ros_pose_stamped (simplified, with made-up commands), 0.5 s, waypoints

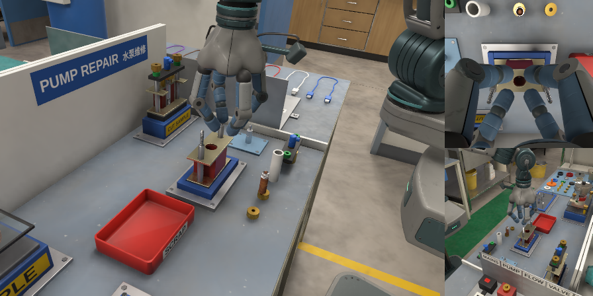R 469 270 140, -1 0 -100, 54 84 -1, 26, tips 0 -22 158, 22 0 157, 0 22 158, -22 0 157. Camera 186 699 408, 47 -70 -54, -80 -60 7
pose: {position: {x: 0.4691, y: 0.2701, z: 0.1405}, orientation: {x: -0.282, y: -0.959, z: 0.003, w: 0.003}}
gripper: {position: 0.0257}
thumb: {thumb_x: 0.0000, thumb_y: -0.0222, thumb_z: 0.1578}
index: {index_x: 0.0219, index_y: 0.0000, index_z: 0.1573}
middle: {middle_x: 0.0000, middle_y: 0.0225, middle_z: 0.1578}
ring: {ring_x: -0.0222, ring_y: 0.0000, ring_z: 0.1573}

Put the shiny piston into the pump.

pose: {position: {x: 0.4957, y: 0.2765, z: 0.1314}, orientation: {x: -0.282, y: -0.959, z: 0.002, w: 0.000}}
gripper: {position: 0.0253}
index: {index_x: 0.0216, index_y: 0.0000, index_z: 0.1578}
middle: {middle_x: 0.0000, middle_y: 0.0223, middle_z: 0.1578}
ring: {ring_x: -0.0219, ring_y: 0.0000, ring_z: 0.1578}
